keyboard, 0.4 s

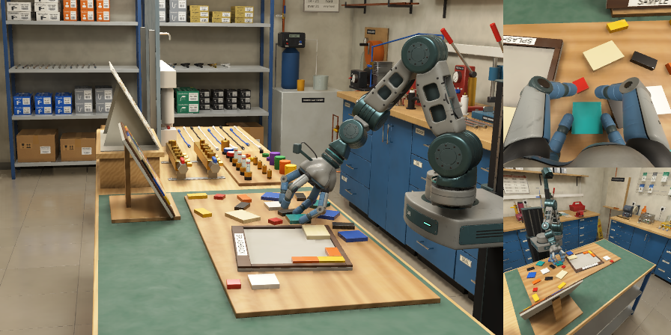R 115 512 1825, -63 77 -10, 42 45 79, 68, tips 0 -37 154, 31 0 153, 0 50 157, -51 0 157. Base. Camera 563, 0 22 98, 100 -1 0

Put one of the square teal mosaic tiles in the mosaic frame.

> r24 s8 x3 thumb 0 -12 3 index 19 0 5 middle 0 18 4 ring -16 0 5
